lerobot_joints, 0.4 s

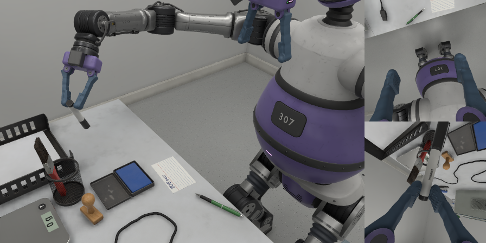R joints 94 42 -77 68 -85 62 -16, 712 -259 236, 56 42 -72, -64 76 -6, 15. L joints 147 13 -106 82 -35 98 -115, 375 35 404, 0 0 -100, 0 -100 0, 100. Torso joints 143. Camera 910 467 697, -48 -64 -60, -80 59 1
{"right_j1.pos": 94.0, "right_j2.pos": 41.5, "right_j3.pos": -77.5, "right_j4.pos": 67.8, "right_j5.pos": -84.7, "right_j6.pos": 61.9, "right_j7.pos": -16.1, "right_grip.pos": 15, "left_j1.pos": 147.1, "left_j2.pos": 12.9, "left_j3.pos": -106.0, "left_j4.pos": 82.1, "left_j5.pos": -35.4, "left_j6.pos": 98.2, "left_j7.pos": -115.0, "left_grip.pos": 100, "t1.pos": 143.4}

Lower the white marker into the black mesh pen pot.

{"right_j1.pos": 87.8, "right_j2.pos": 39.7, "right_j3.pos": -73.8, "right_j4.pos": 67.9, "right_j5.pos": -86.8, "right_j6.pos": 43.3, "right_j7.pos": -13.3, "right_grip.pos": 0, "left_j1.pos": 147.1, "left_j2.pos": 12.9, "left_j3.pos": -106.0, "left_j4.pos": 82.1, "left_j5.pos": -35.4, "left_j6.pos": 98.2, "left_j7.pos": -115.0, "left_grip.pos": 100, "t1.pos": 143.4}
